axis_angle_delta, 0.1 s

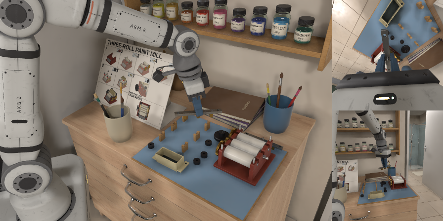R 549 44 235, 18 -3 -98, 15 99 0, 13. Camera 295 -613 722, 19 80 -57, 96 -27 -7

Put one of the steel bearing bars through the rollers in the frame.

position: 5.0 -0.2 -0.8; rotation: 0.04 -0.07 1.00 18.8; gripper: 0.0
